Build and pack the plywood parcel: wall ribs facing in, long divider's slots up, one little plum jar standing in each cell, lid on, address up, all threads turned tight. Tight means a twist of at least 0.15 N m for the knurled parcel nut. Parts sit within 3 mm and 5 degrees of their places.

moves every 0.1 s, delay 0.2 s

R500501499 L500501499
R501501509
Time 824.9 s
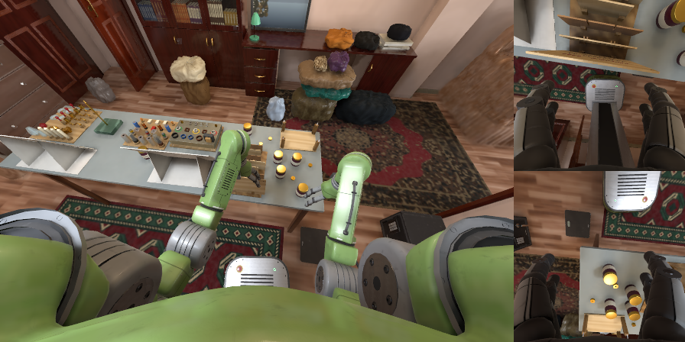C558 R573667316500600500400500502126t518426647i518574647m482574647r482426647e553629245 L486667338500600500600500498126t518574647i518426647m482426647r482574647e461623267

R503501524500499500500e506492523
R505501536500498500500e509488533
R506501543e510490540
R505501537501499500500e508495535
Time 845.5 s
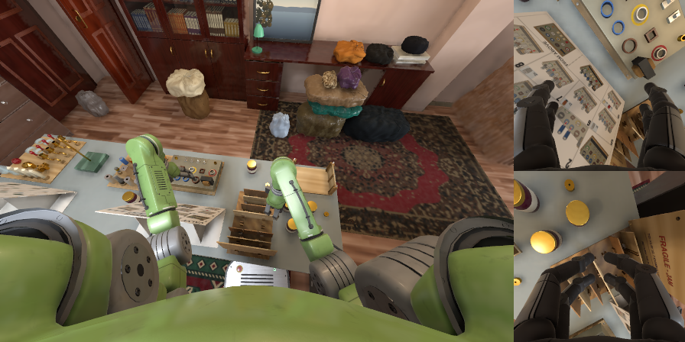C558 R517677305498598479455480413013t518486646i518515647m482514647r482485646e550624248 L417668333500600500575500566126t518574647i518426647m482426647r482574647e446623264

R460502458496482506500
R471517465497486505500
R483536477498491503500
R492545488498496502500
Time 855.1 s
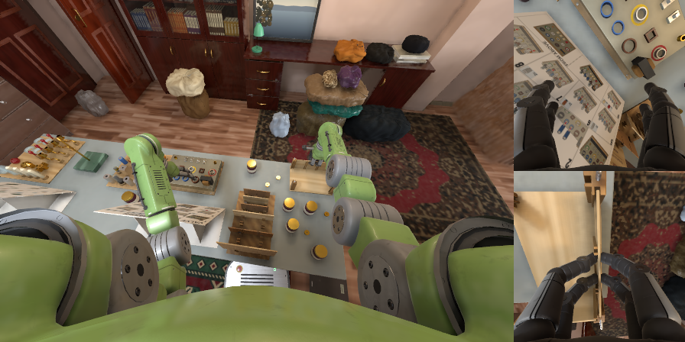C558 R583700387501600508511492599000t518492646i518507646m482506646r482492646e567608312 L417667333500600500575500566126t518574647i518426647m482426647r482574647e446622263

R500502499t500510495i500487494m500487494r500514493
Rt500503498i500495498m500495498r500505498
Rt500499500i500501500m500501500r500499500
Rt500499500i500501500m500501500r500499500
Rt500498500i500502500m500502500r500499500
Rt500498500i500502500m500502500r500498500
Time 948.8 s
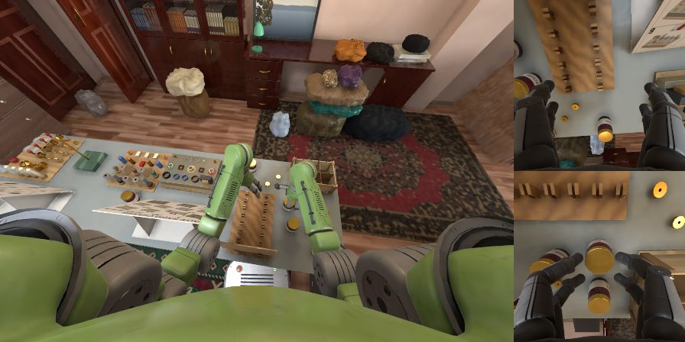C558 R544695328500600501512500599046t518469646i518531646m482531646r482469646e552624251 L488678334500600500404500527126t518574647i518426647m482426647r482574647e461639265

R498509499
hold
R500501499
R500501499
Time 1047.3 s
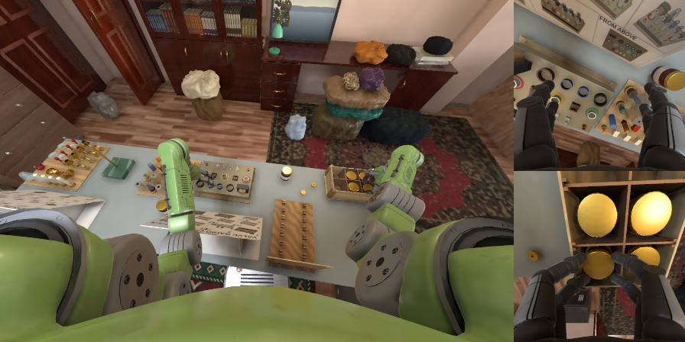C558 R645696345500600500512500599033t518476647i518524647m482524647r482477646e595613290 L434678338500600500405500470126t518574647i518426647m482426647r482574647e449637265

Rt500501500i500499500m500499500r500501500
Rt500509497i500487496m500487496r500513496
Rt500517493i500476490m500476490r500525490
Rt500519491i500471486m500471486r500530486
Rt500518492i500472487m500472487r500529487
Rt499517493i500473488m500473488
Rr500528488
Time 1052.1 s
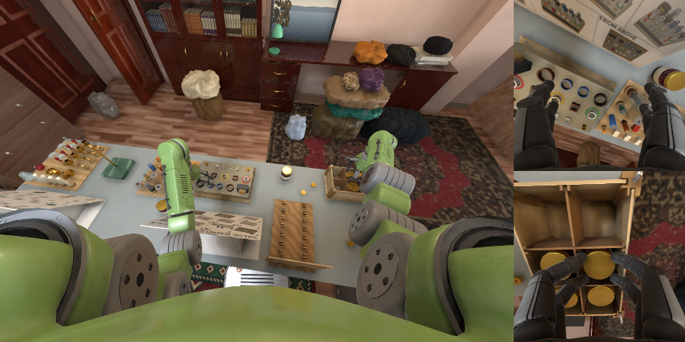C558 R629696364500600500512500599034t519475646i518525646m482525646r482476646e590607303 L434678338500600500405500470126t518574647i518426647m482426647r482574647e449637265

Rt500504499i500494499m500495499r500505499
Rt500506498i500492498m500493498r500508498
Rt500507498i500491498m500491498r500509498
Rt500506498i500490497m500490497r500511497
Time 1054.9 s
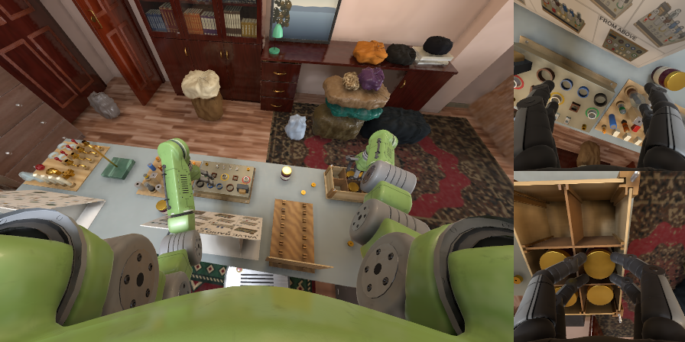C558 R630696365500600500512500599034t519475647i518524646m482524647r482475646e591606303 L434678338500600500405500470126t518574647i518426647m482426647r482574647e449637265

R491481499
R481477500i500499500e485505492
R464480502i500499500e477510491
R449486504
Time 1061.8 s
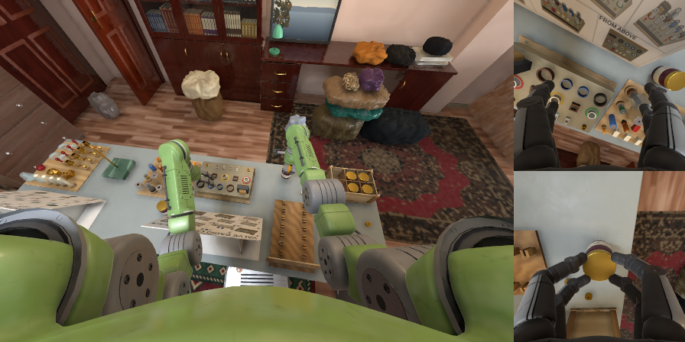C558 R545692373500600500512500599033t519476646i518524645m482522645r482478645e549615296 L434679338500600500405500470126t518574647i518426647m482426647r482574647e450638264

R502462499
R509465499t499518493i501473489m501477491r501523491
R518471498
R531480496
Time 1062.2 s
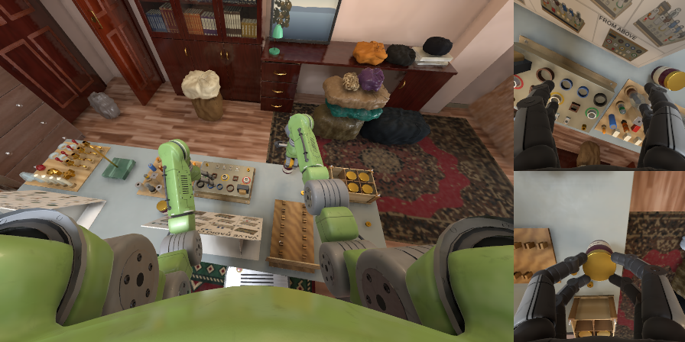C558 R545679373500600501512499599033t519476646i518524645m482522645r482478645e550612295 L434679338500600500405500470126t518574647i518426647m482426647r482574647e450638265

R543488495
R552493494
R556496493
R557497493
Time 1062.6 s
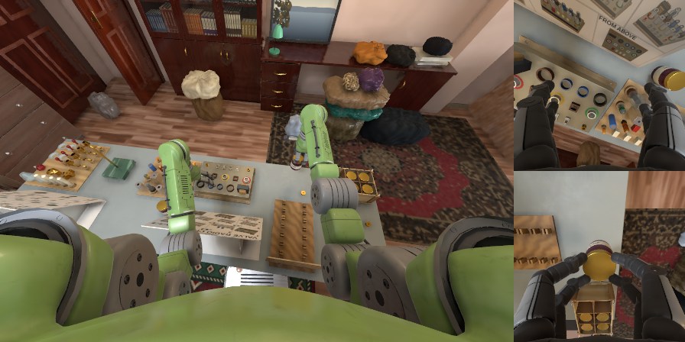C558 R560669372500600500513500599033t519476646i518525645m482522645r482478645e557608294 L434679338500600500405500470126t518574647i518426647m482426647r482574647e450638265

R558497494500500500500
R557498494
R557498494
R555499494e525498506
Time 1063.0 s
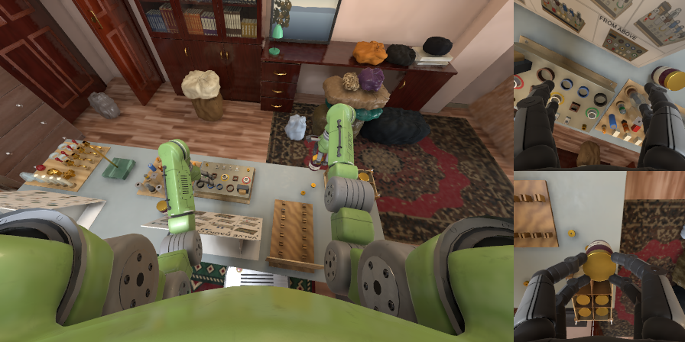C558 R580668370500600500512500599033t519476646i518525645m482522645r482478645e564608294 L434679338500600500405500470126t518574647i518426647m482426647r482574647e449638265

R552500494
R543504494
R533507496
R520512496
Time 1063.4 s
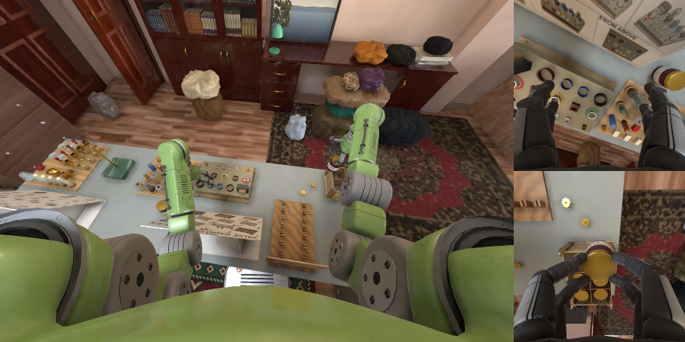C558 R603667367499600500512501599033t519476646i518525645m482522645r482478645e574606296 L434678338500600500405500470126t518574647i518426647m482426647r482574647e449637265

R509512498i501473489m501478491r501522491
R502510499
R499505499
R498503499
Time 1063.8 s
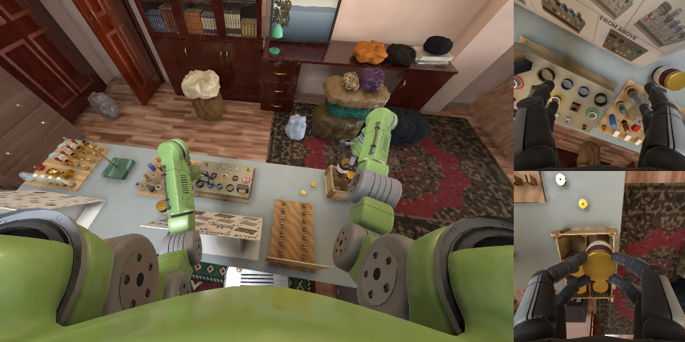C558 R613672366499600500512500599033t519476646i518525645m482522645r482478645e579607297 L434678338500600500405500470126t518574647i518426647m482426647r482574647e449637265

hold
hold
hold
hold
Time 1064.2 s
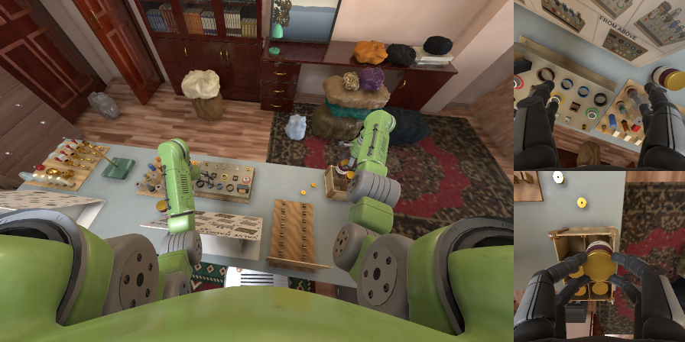C558 R613674366500600500512500599033t519476646i518525645m482522645r482478645e579607297 L434678338500600500405500470126t518574647i518426647m482426647r482574647e449637265

hold
Ri501473489m501478492r501522491
R498499498
Ri501473489m501478492r501522491
R499499499i501473489m501478492r501522491
Ri501473489m501478492r501522491
R500500499i501473489m501478492r501522491
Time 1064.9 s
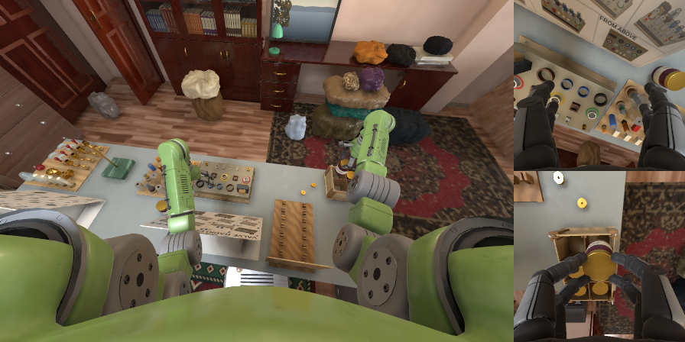C558 R613673366500600500512500599033t519476646i518525645m482522645r482478645e579607297 L434678338500600500405500470126t518574647i518426647m482426647r482574647e449637265

R499504499i501473489m501478492r501522491
R499510499i501473489m501478492r501522491
R499516499i501473489m501478492r501522491
R499520499i501473489m501478492r501522491
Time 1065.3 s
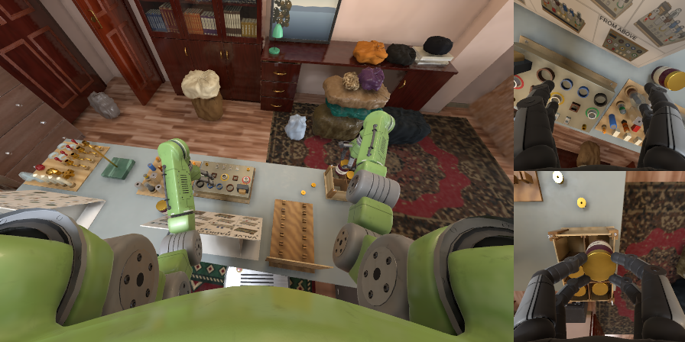C558 R613675366500600500512500599033t519476646i518525645m482522645r482478645e579608297 L434678338500600500405500470126t518574647i518426647m482426647r482574647e449637265

R499524498i501473489m501478492r501522491
R499527498i501473489m501478492r501522492
R500528499i501473489m502478492r501522492
R500527499i501473489m502478492r502522492
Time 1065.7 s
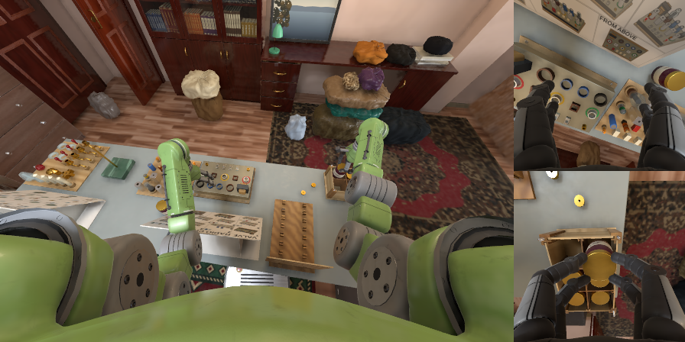C558 R613685366500600499512501599033t519476646i518525645m482522645r482478645e579611298 L434678338500600500405500470126t518574647i518426647m482426647r482574647e449637265

R499523499i502473489m502478492r502522491
R499517498i502473489m502478492r502522491
R499510499i502473489m502478492r502522491
R499506499i502473489m502478492r502522492
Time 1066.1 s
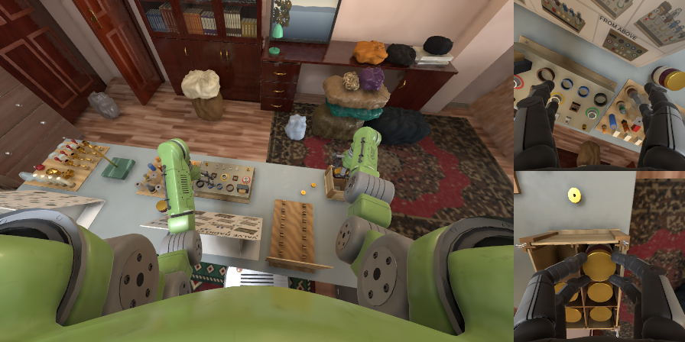C558 R613694366500600499512501599033t519476646i518525645m482522645r482478645e580613299 L434678338500600500405500470126t518574647i518426647m482426647r482574647e449637265

Ri502473489m502478492r502522491
R499502499i502474489m502478492r502523491
Ri502473489m502478492r502523491
Ri502473489m502478492r502523491
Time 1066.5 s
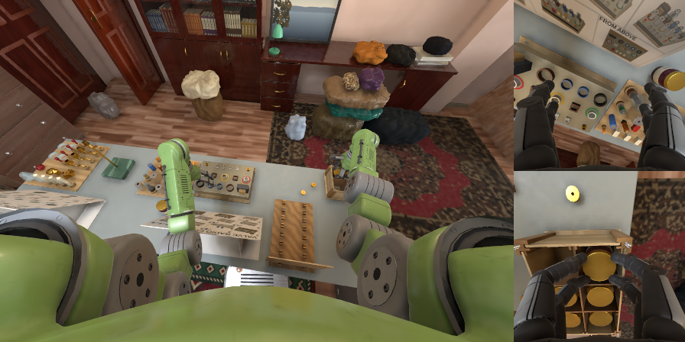C558 R613696367500600500512500599033t519476646i518524645m482522645r482478645e580613300 L434678338500600500405500470126t518574647i518426647m482426647r482574647e449637265

Ri502473489m502478492r502523491
Ri502473489m502478492r502523491
Rt499514495i501479493m501483495r501518494
Rt500505498i500493498m500494498r500506498
Rt500499500i500501500m500501500r500499500
Rt500499500
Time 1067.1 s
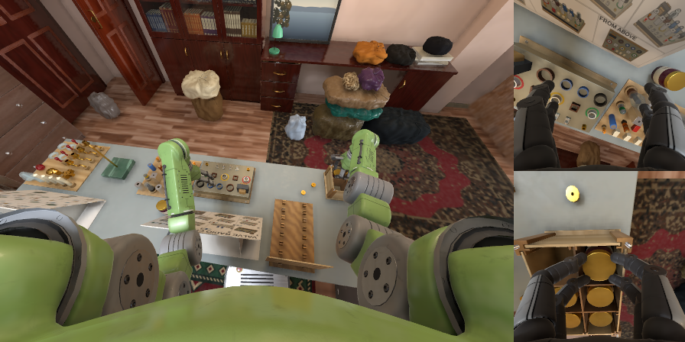C558 R613696367500600501512500599034t519475646i518524645m482522646r482477646e580614299 L434678338500600500405500470126t518574647i518426647m482426647r482574647e449637265

Ri500502500m500502500r500500499 L497501499500499500500
R500500500r500501500 L483498495500495500500
R500497499 L467495490500490500500
R500490499i500503501 L452492483500486500500
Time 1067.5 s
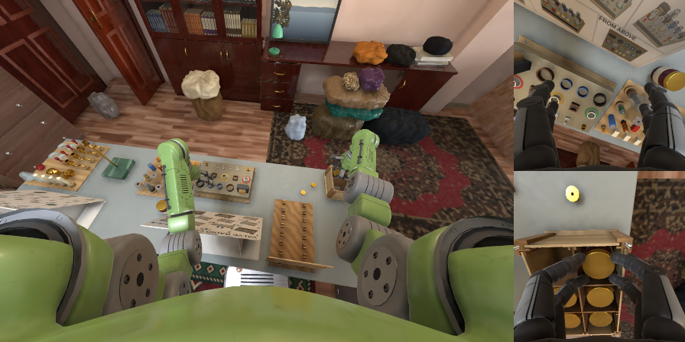C558 R613697367500600500512500599035t519473646i518524645m482523646r482476645e580614299 L433678338500600500405500469126t518574647i518426647m482426647r482574647e449637265

R498483499i500503501m500502500r500499500 L443491478500483500500
R491475497500498500500i500501501m500503500r500498500 L439490474500480500500
R482470494500495500500t500499501i500501501m500503501r500497501e495498496 L439490471500480500500e484488499
R467470491500491500500m500503501 L442491465500480501500
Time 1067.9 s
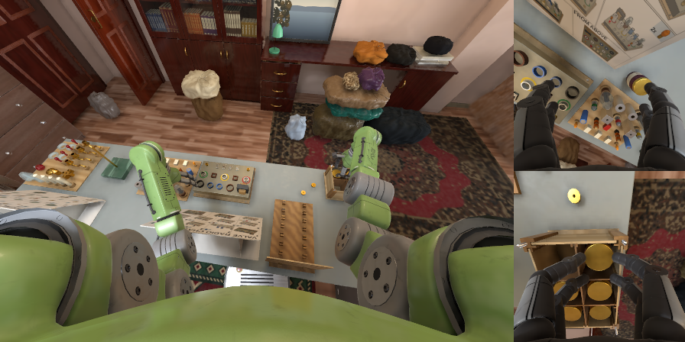C558 R611690366500600500512500599038t519473646i518527646m482525646r482475646e578613297 L410674329501600501416501446126t518574647i518426647m482426647r482574647e444635264

R454474488500487500500i500501500 L446492460499479501500
R444479486499485500500r500499500 L450495454499479501500
R442479486499484500500 L454496451499479501500
R441479486499483501500 L459497447499480501500
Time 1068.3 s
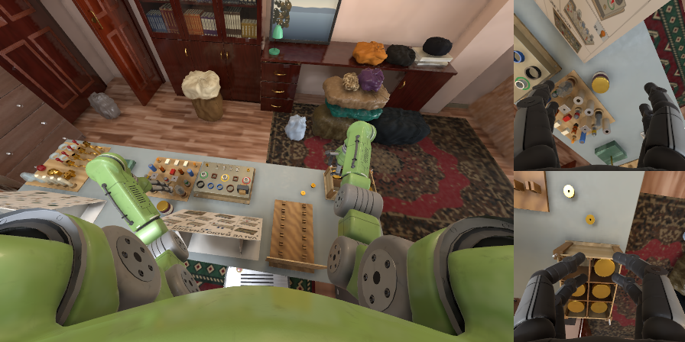C558 R595680363501600501495499600040t519472647i518528646m482528647r482473647e569616289 L388671314501600501435501424126t518574647i518426647m482426647r482574647e438634261

R442478486499483501500 L464497444499480501500
R443476486499484501500 L469497445499481501500
R444475486499485501500 L474498451499484500500
R449475488499486501500 L483499465499489500500
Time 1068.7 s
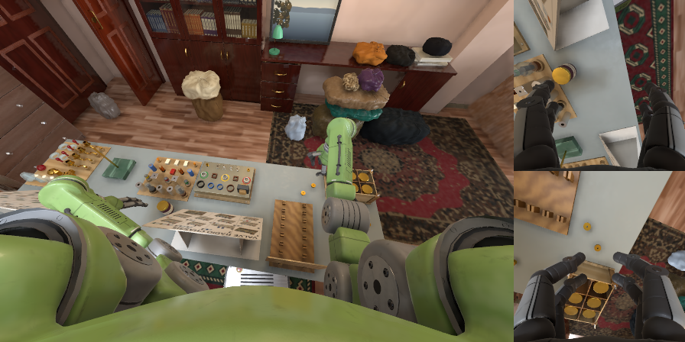C558 R571670357501600501472499596040t519472647i518528646m482528647r482472647e559616281 L372670292500600501459501409126t518574647i518426647m482426647r482574647e436633256

R456478490499487501500 L490499479499493501500
R469485493499491501500e491494498 L496500491
R483493496499495501500
R493498498 L502501499
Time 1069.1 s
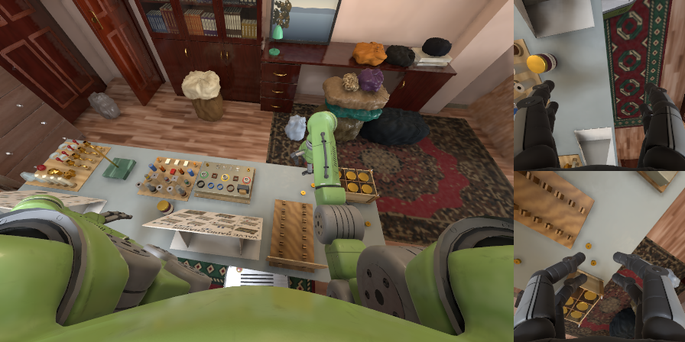C558 R555661354501600501457499590040t519472647i518528646m482528647r482472647e554613277 L367669283500600500470500405126t518574647i518426647m482426647r482574647e434633254

R499500498499499501500
hold
hold
R500501499
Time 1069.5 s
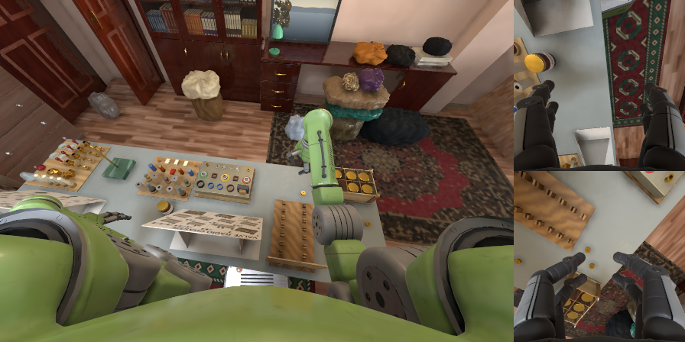C558 R551660353500600500455500589040t519472647i518528646m482528647r482472647e552612277 L367669282500600500470500405126t518574647i518426647m482426647r482574647e434632253

hold
B501503500
B502512500
B504524500
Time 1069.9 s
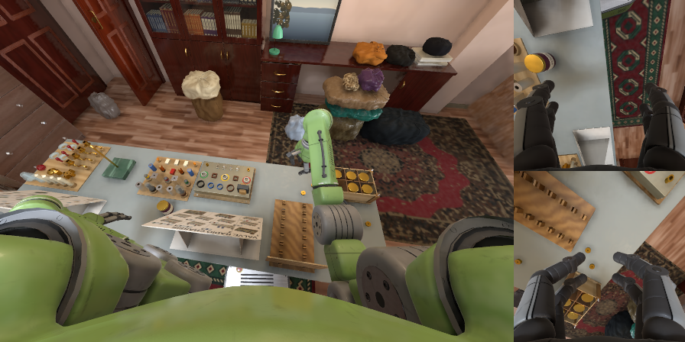C558 R551660353500600500455500589040t519472647i518528646m482528647r482472647e552612277 L367669282500600500470500405126t518574647i518426647m482426647r482574647e434632254

B506536500
B508546500
B508552500
B509553500
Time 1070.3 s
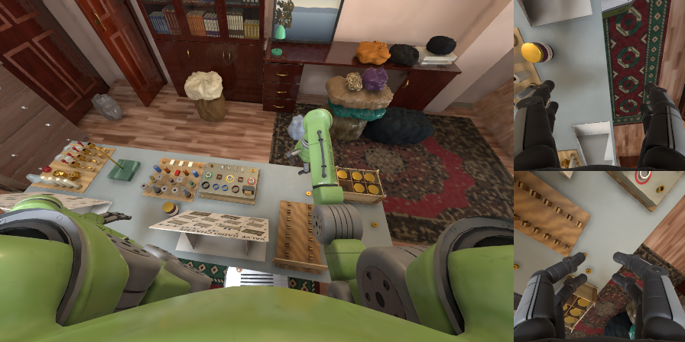C558 R550660353499600500455500589040t519472647i518528646m482528647r482472647e552612277 L366668282499600500470499405126t518574647i518426647m482426647r482574647e434633254

B509551500
B508545500
B506536500
B504524500
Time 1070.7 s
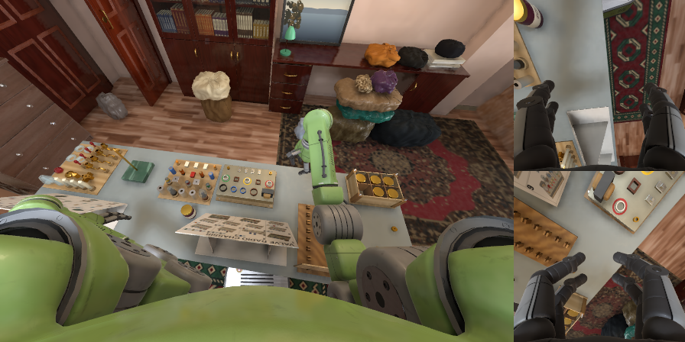C558 R552660353500600500455500589040t519472647i518528646m482528647r482472647e555612277 L368669282500600500470500405126t518574647i518426647m482426647r482574647e437632253

B502511500
hold
hold
hold
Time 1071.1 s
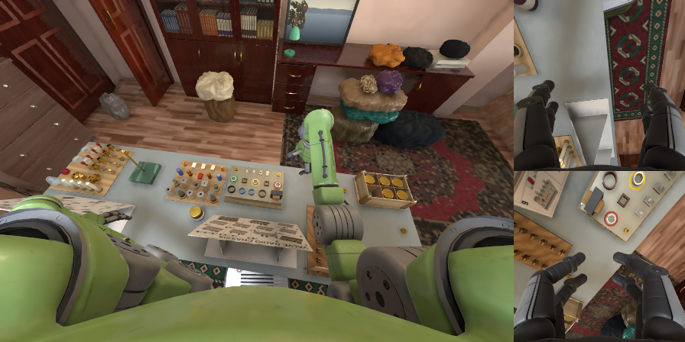C558 R553660353500600500455500589040t519472647i518528646m482528647r482472647e555612277 L369669282500600500470500405126t518574647i518426647m482426647r482574647e437632253

hold
hold
R498501499
R500505499e500503501 L500506499e500503500
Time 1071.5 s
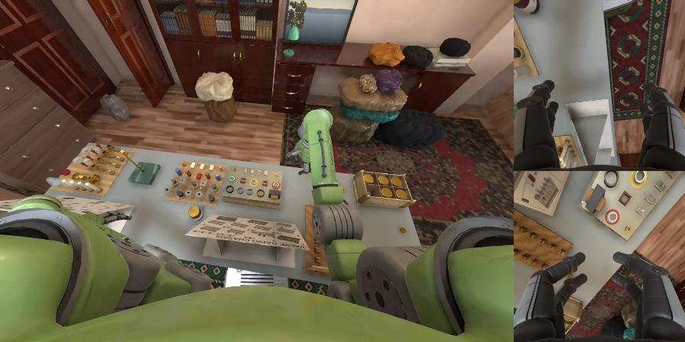C558 R551660353500600500455500589040t519472647i518528646m482528647r482472647e551612277 L367668282499600500470499405126t518574647i518426647m482426647r482574647e433632254

R502513499e500511501 L502513499e500511500
R503521499e500518501 L503520499e500519500
R502525499e500522501 L502524499e499522500
R501524499e500522501 L500524499e499521500
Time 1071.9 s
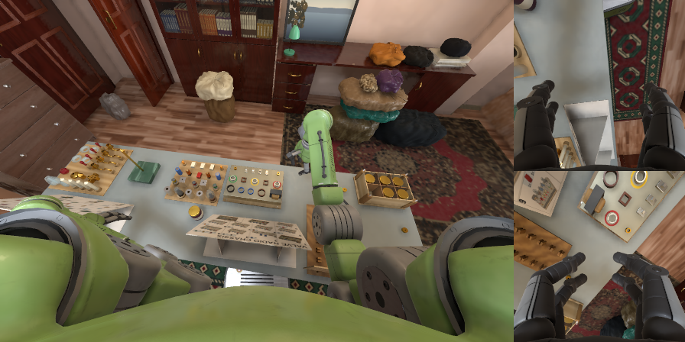C558 R552660353500600500455500589040t519472647i518528646m482528647r482472647e553612277 L368669282500600500470500405126t518574647i518426647m482426647r482574647e435633254

R500519499e500518501 L500519499e499517501
R500510499 L500510499
hold
hold
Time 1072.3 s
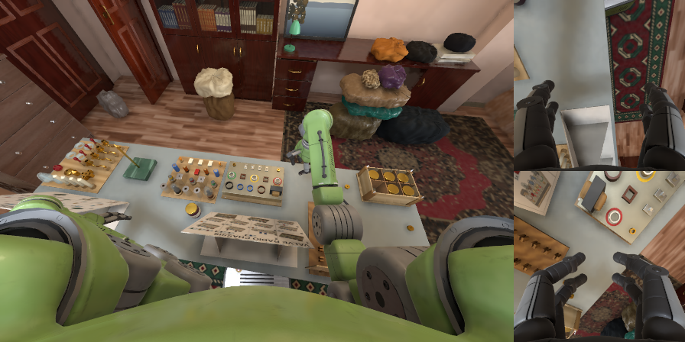C558 R551660353500600500455500589040t519472647i518528646m482528647r482472647e553612277 L367669282500600500470500405126t518574647i518426647m482426647r482574647e434632253

hold
hold
R486498500500498500500t499498500i500501500m500502500r500499500
R470494502500496500500t499493500i500507500m500507500r500493500
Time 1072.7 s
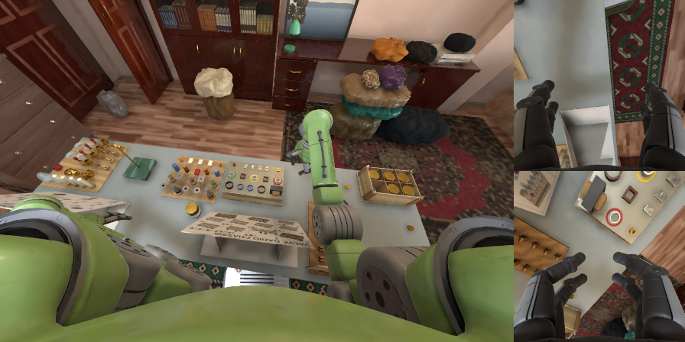C558 R551660353500600500455500589040t519472647i518528646m482528647r482472647e553612277 L367669282500600500470500405126t518574647i518426647m482426647r482574647e434633254

R455490503500494500500t500493500
R448488503500493500500
R444489502500492500500
R443492500500491501500
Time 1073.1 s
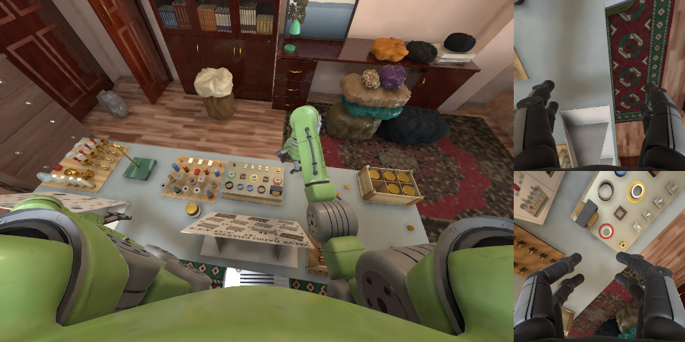C558 R535656354500600500448500585053t519466647i518534646m482534647r482466647e547609279 L367669282500600500470500405126t518574647i518426647m482426647r482574647e434633254

R443496496500491501500
R443500493500491501500e477497506
R443502491500491501500e476499505 L501501499
R442503490500491501500e475497505
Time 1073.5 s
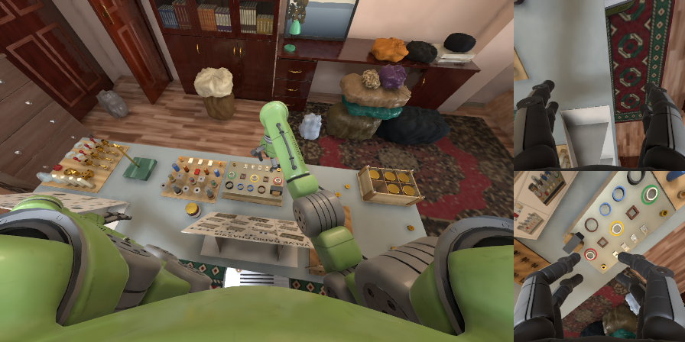C558 R511654354501600500437501578054t519465647i518535646m482534647r482465647e538606283 L367669282500600500470500405126t518574647i518426647m482426647r482574647e435633254

R442503490501491501500e474495506
R443504489501491501500e473496506 Le499498500
R444505487500491501500
R446506485500491501500
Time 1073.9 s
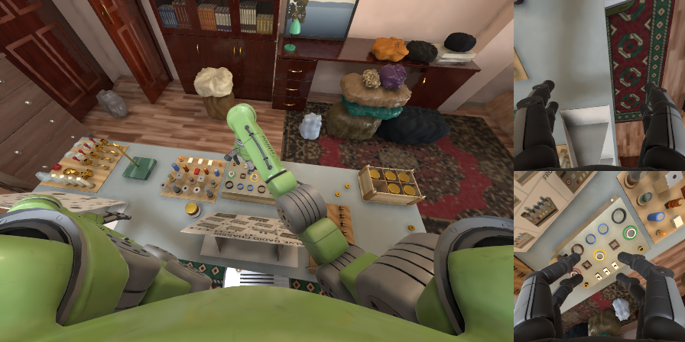C558 R490654350501600500429501570054t519465647i518535646m482534647r482465647e530604284 L367668282500600500470500405126t518574647i518426647m482426647r482574647e435632254

R448508479501491501500
R450511473501492501500
R453514469500493501500
R454515467500493501500
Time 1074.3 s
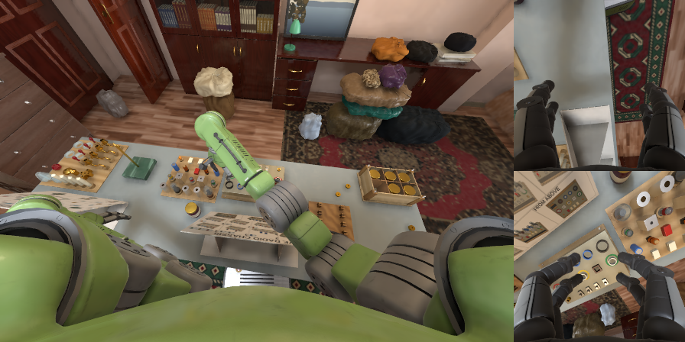C558 R465657342501600500420501560054t519465647i518535646m482534647r482465647e516603284 L368668282500600500470499405126t518574647i518426647m482426647r482574647e435632253

R454515466500493501500
R454515467501493501500
R456517468500493501500
R459521469500494501500
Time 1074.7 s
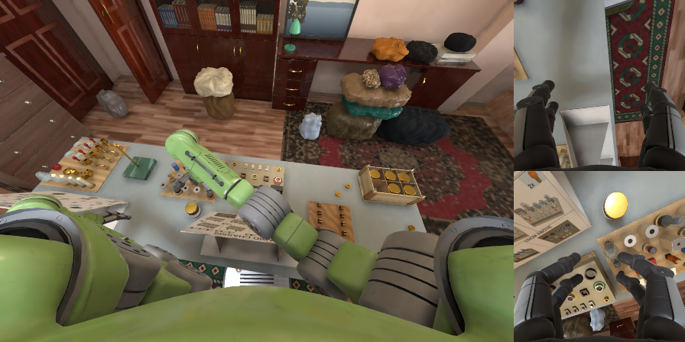C558 R447662330501600500415501553054t519465647i518535646m482534647r482465647e508602282 L368668282500600500470500405126t518574647i518426647m482426647r482574647e435632254

R467528474500496501500
R477535480501497501500
R487535488
R495529494
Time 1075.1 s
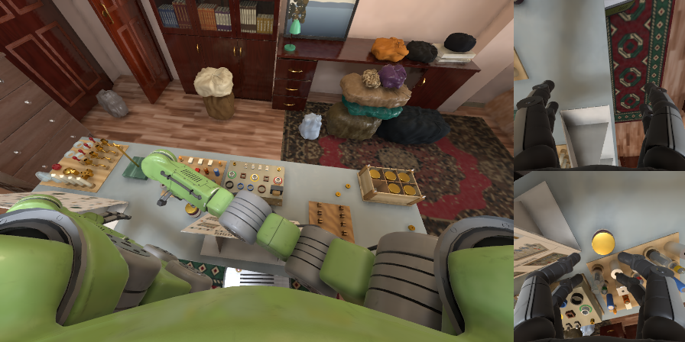C558 R432672319501600499411501546054t519465647i518535646m482534647r482465647e498602279 L368668282500600500470500405126t518574647i518426647m482426647r482574647e435632254

R499519498
R501511499
hold
R502502499
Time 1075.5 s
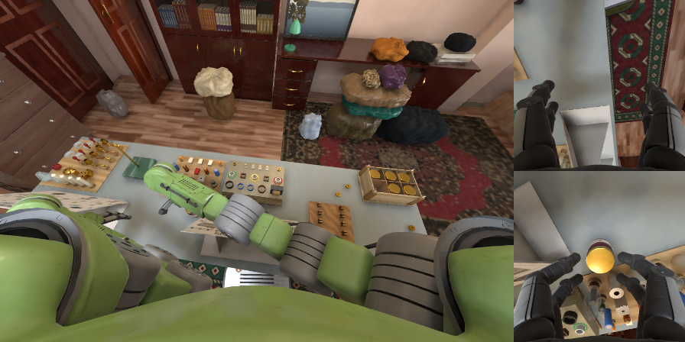C558 R429683316500600500411500545054t519465647i518535646m482534647r482465647e494604278 L368668282500600500470500405126t518574647i518426647m482426647r482574647e435632254

R501501499
hold
hold
hold
hold
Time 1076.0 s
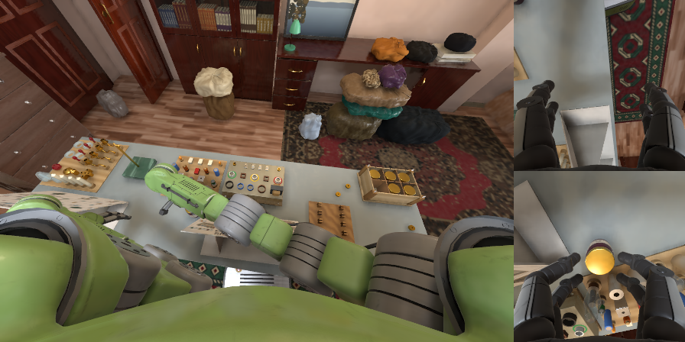C558 R429683316500600500411500545054t519465647i518535646m482534647r482465647e494605278 L368668282500600500470500405126t518574647i518426647m482426647r482574647e435632254

hold
R503501499
hold
R503500499
R502500499
hold
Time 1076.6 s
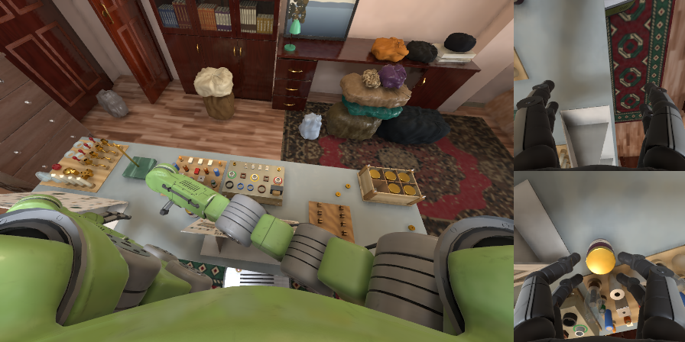C558 R429683316500600500411500545054t519465647i518535646m482534647r482465647e495605278 L368668282500600500470500405126t518574647i518426647m482426647r482574647e435632254

hold
R500503499
R499507499
R499509499499501500500
R499510500
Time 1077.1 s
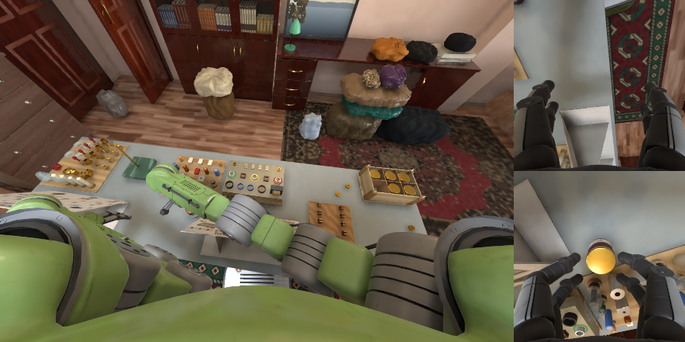C558 R429684316500600500411500545054t519465647i518535646m482534647r482465647e494605278 L368668282500600500470500405126t518574647i518426647m482426647r482574647e435632254

R501509500500500501500
R501507499
hold
hold
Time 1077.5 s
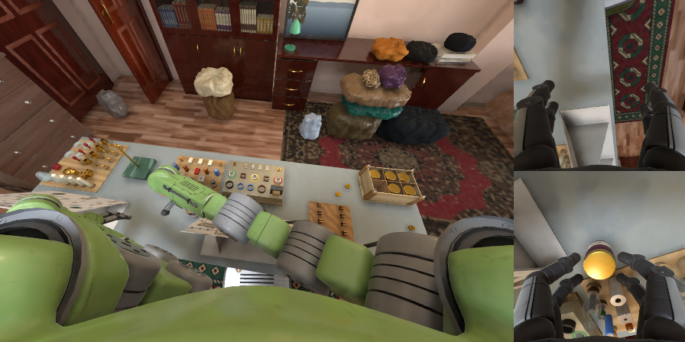C558 R429688316500600499411500546054t519465647i518535646m482534647r482465647e494606279 L368668282500600500470500405126t518574647i518426647m482426647r482574647e435632254

R501501499
hold
hold
Rt500501500m500499500r500501500
Rt500506500i500494501m500494500r500506500
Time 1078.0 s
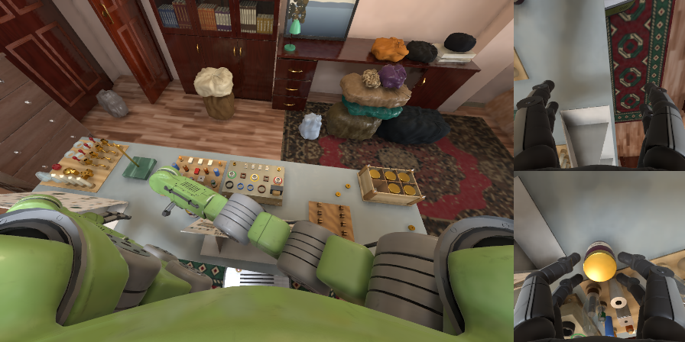C558 R429688316500600500411500546054t519465647i518535646m482534647r482465647e494606279 L368668282500600500470500405126t518574647i518426647m482426647r482574647e435632254

Rt500512500i500489501m500488500r500512500
Rt500512500i500488500m500488500r500512500
Rt500504499i500494499m500494499r500506499
Rt500510496i500484495m500485495r500514495
Rt500518493i500474490m500474490r500524491
